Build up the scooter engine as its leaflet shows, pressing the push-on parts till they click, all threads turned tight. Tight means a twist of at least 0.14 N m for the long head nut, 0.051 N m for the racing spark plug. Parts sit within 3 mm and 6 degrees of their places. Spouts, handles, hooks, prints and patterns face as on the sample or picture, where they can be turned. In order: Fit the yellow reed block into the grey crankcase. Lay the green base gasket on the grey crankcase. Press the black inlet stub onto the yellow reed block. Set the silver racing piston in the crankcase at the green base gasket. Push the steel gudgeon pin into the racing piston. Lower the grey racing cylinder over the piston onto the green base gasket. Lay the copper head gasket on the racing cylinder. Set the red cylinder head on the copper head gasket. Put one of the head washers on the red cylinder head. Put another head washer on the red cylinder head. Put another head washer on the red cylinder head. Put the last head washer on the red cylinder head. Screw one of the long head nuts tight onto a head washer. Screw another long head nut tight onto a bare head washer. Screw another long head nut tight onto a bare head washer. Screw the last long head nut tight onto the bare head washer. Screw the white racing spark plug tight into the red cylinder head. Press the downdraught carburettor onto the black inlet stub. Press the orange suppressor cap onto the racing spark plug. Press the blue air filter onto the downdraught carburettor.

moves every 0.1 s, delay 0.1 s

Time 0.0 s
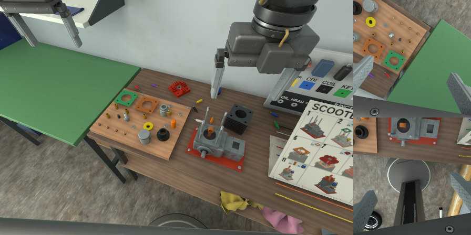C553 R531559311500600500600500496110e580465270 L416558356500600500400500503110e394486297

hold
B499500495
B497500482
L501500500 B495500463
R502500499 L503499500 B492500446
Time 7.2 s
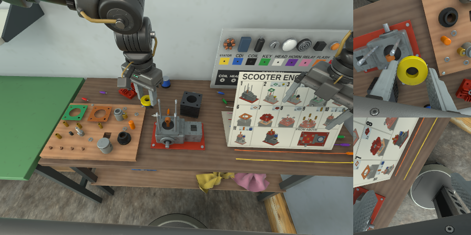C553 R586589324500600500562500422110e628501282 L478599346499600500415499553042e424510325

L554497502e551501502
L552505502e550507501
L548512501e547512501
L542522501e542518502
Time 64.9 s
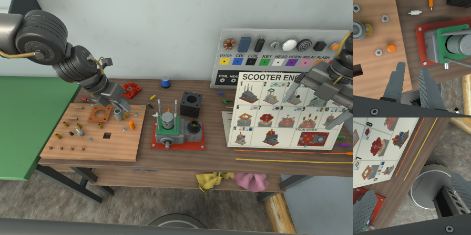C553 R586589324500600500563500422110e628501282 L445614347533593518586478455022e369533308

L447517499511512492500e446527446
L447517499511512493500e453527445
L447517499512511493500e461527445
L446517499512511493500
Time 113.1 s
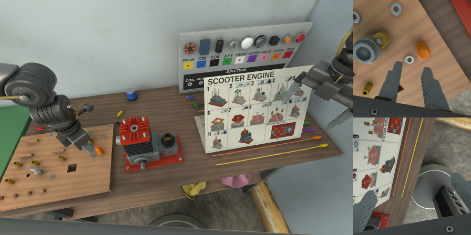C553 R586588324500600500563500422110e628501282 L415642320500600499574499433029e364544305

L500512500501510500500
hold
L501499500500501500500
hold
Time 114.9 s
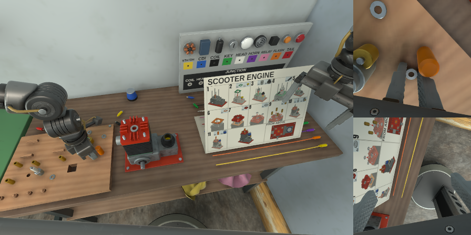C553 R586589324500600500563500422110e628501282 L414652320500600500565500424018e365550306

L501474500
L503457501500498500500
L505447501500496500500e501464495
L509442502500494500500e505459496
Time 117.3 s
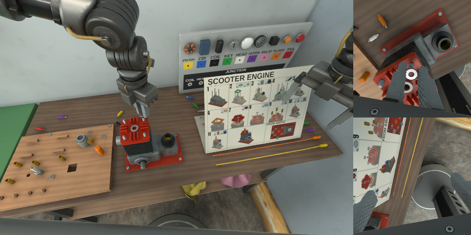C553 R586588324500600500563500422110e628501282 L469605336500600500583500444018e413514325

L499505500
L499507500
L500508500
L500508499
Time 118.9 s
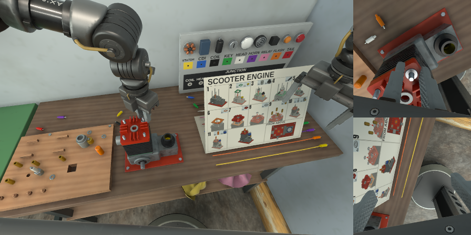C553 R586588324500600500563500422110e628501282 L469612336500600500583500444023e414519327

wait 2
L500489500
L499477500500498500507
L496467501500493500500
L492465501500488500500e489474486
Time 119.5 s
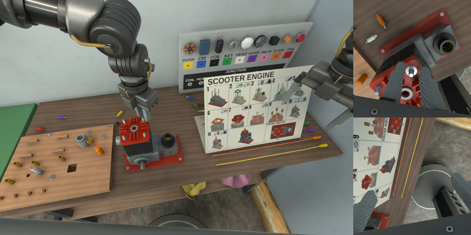C553 R586589324500600500563500422110e628501282 L469607336500600500584500446024e412515325

L484472502500484500500e484475484
L475485503500484500500e480482485
L466503505500484500500e473497490
L461516506500484500500e468510494
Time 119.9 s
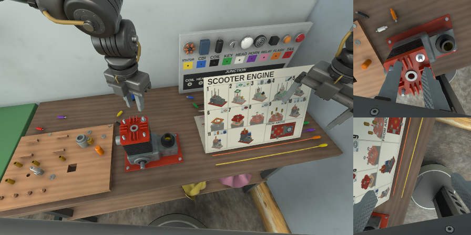C553 R586588324500600500563500422110e628501282 L461597337500600500594500465030e404507319

L457528506500483500500e465521497
L457533506500483500500e466525497
L459536506500484500500e469528497
L461537506500484500500
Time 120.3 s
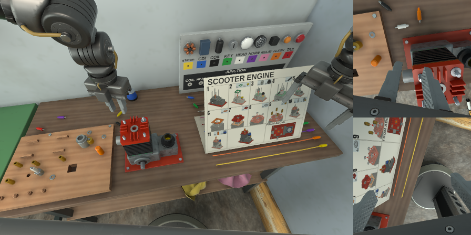C553 R586589324500600500563500422110e629501282 L445609339500600500599500488030e390517318

L462538506500484500500
L461540505500484500500
L463542505500484501500
L467543505501484501500
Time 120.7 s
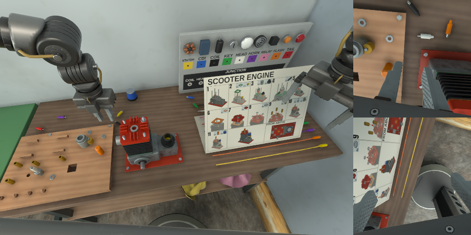C553 R586588324500600500563500422110e628501282 L429625341500600499599500510030e379530315

L473544504501483500500
L479542503501483500500
L488534502500484500500
L494524501500485500500
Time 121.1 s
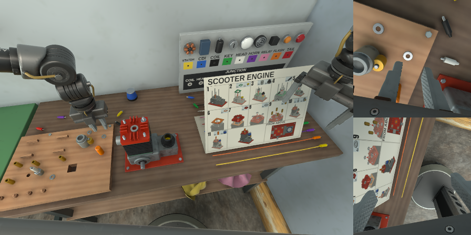C553 R586588324500600500563500422110e629501282 L419642343500600500594500533030e375542314

L499512500500490500500
hold
hold
hold
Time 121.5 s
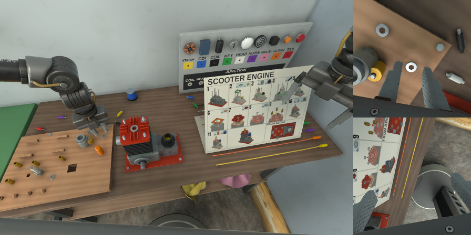C553 R586588324500600500563500422110e628501282 L418647343500600499590500544030e375544315

L500500500
L500504500
L499510500
L499514500
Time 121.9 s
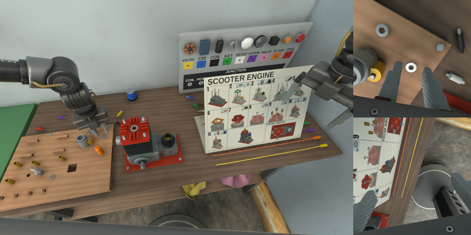C553 R586588324500600500563500422110e628501282 L418648343500600500590500544030e375545315

L500514500
L500510500
L500505500
hold
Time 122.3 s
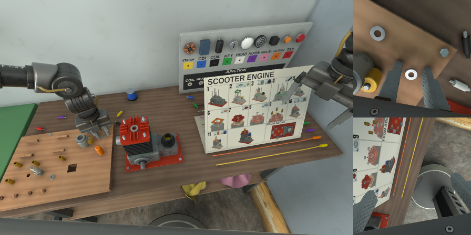C553 R586588324500600500563500422110e628501282 L418652343500600500590500544030e376548316

L500501500500500500484
hold
hold
hold
hold
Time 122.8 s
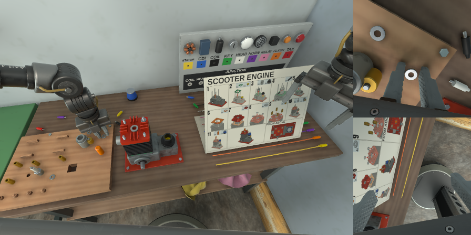C553 R586588324500600500563500422110e628501282 L418652343500600500590500544018e376548316

hold
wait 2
L501489499500498500500
L504475498500496500500
L513460496500493500500
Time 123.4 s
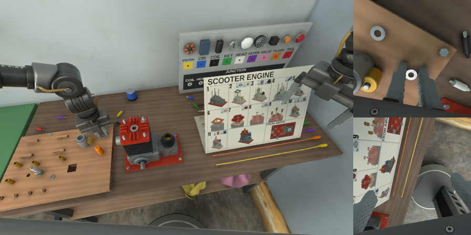C553 R586588324500600500563500422110e628501282 L418650343500600500589500545018e375546315

L522452493500490500500e506469501
L529449490500489500500e513467504
L532450490499489500500e517466505
L533451490499488500500
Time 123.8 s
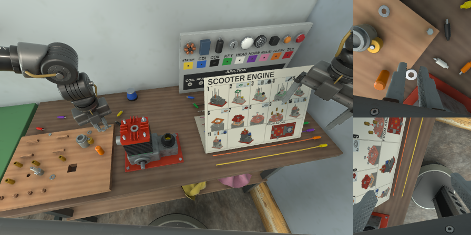C553 R586589324500600500563500422110e628501282 L427631340500600501582499557018e379533316

L534451490499488500500
L534452489499489500500e524461502
L534453489500489500500e528456499
L532463489500489500500e526464499
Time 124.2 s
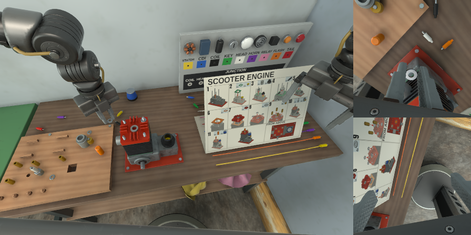C553 R586588324500600500563500422110e628501282 L441611336500600500572500570018e389517317

L530475490499488500500e523478502
L520494494499488500500e517494506
L510509497500489500500e509505507
L503512499500493499500e503508505
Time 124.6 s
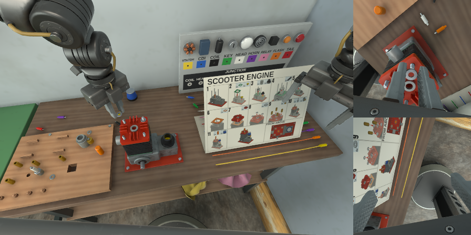C553 R586589324500600500563500422110e628501282 L451603333499600500559500581018e395513319

hold
hold
hold
hold
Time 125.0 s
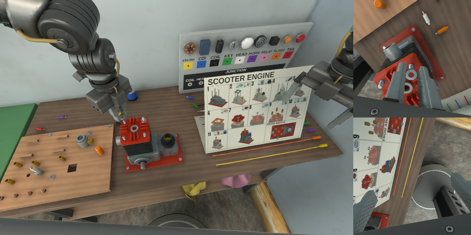C553 R586588324500600500563500422110e628501282 L451605333500600500556500583018e396514319

L500502500
L500504500
L500506500
L500507500
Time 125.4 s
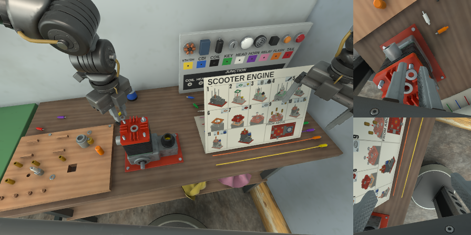C553 R586589324500600500563500422110e628501282 L452607333500600500556500583018e396515319

L500508500
L500508500
L500510500
L500512499
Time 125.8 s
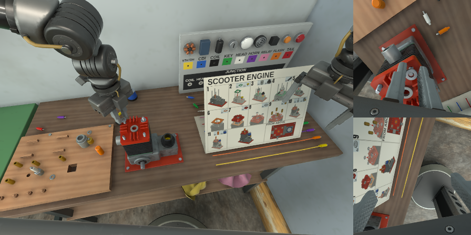C553 R586589324500600500563500422110e628501282 L451610333500600500556500583018e396517321

L500509499
hold
L501500500
hold
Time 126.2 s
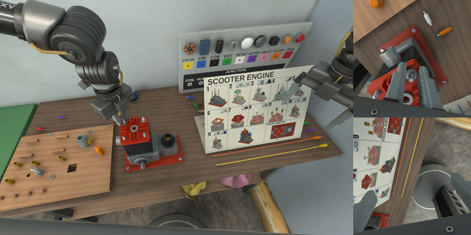C553 R586589324500600500563500422110e628501282 L451613333500600500556500583018e396519321

hold
L500500500500500500510
L500500500500500500505
hold
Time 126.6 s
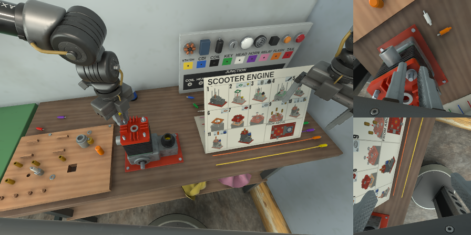C553 R586589324500600500563500422110e628501282 L452613333500600500556500583028e397519321

hold
hold
hold
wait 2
L499489500
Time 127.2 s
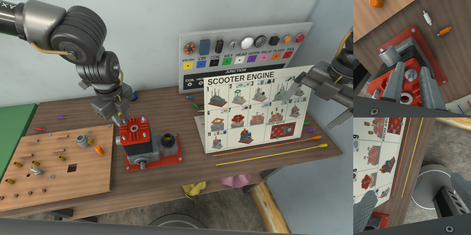C553 R586589324500600500563500422110e628501282 L452613333500600500556500583023e397519321

L497479501500501500507
L486481504500503500500
L472492507500504500500
L457506511500505500500e469506485
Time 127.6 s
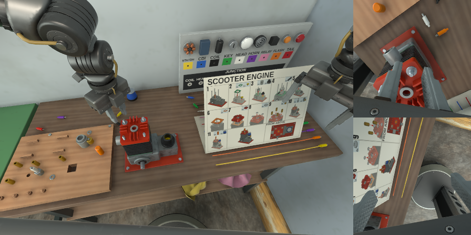C553 R586589324500600500563500422110e628501282 L446607334500600500559500581030e391516318

L449517513500505500500e465512484
L446523514500505500500
L448525514500505500500
L450527513500505501500
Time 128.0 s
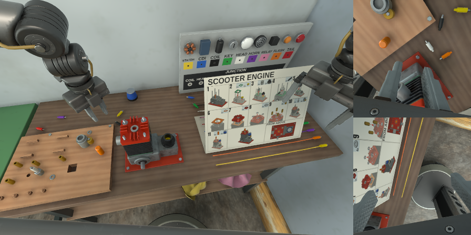C553 R586588324500600500563500422110e629501282 L426615339501600499564500576030e377522311

L453531512501505501500
L457537512501505500500
L463543510500505500500
L472547507500505500500
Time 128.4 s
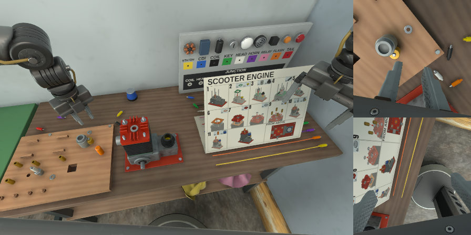C553 R586588324500600500563500422110e629501282 L408629344501600499570500572030e368533307

L481547505501505501500e494532501
L490538503501505501500
L496527501501505500500
L500514500
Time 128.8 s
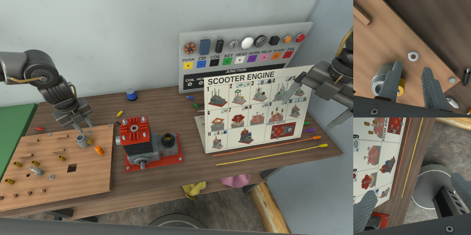C553 R586588324500600500563500422110e628501282 L402645345500600500575500566030e367543307

hold
L501500500
hold
hold
L500507501e499508500
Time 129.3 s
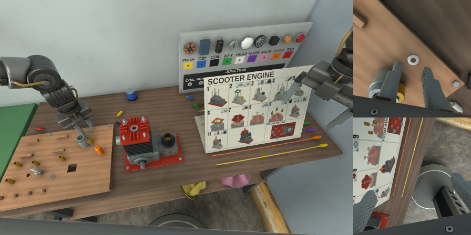C553 R586588324500600500563500422110e628501282 L402647345500600500575500566030e367544308

L499513501e501516501
L499515500e500514501
L500512500e500510501
L500507500
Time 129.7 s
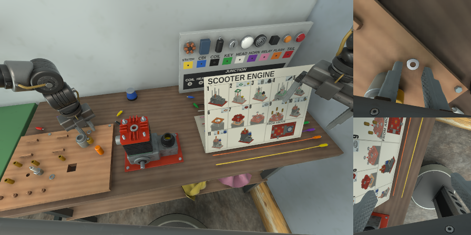C553 R586588324500600500563500422110e628501282 L402651345500600500575500566030e367549308

hold
L500501500
L500501500500500500484
hold
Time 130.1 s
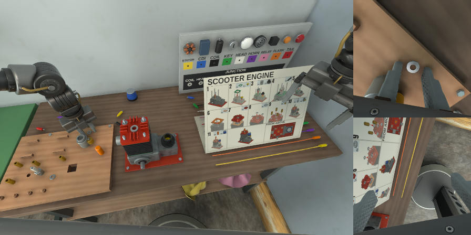C553 R586589324500600500563500422110e628501282 L402652346500600500575500566030e367550308

hold
hold
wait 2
L501488500
L502474500500499500500
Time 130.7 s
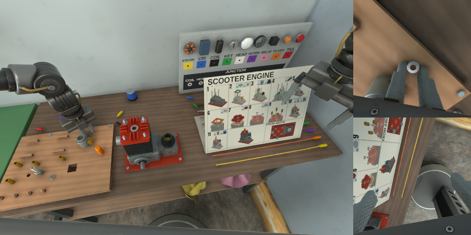C553 R586589324500600500563500422110e628501282 L402652345500600500575500566018e367549308

L506458498500498500500
L512450494499497500500
L520447491499497500500e504468499
L527449489500496500500e509467502
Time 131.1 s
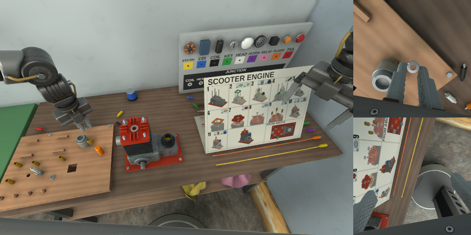C553 R586589324500600500563500422110e628501282 L405635344500600500573500568018e366539306

L534453487500496500500e516461505
L539457485499497500500
L543461483499497500500e526463510
L545464482499496500500e530463510
